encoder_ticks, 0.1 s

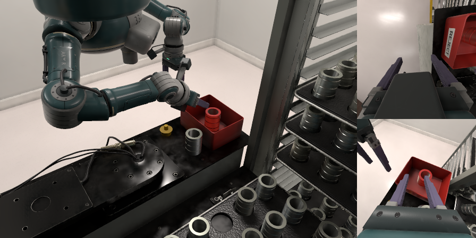R joints 40 67 -56 118 -88 40 -33, 346 -112 203, 32 70 -64, 91 -41 1, 42. L joints 55 18 -73 117 62 -102 134, 242 12 153, 0 -11 -99, 70 -71 8, 80. Torso joints 628. Camera 405 -830 701, -13 78 -62, 99 17 0
2498,2815,1409,3387,1052,2503,1675,42,2671,2255,1220,3383,2749,886,3573,80,628

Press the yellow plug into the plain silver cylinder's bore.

2437,2939,1436,3452,1215,2514,1482,36,2671,2255,1220,3383,2749,886,3574,80,628
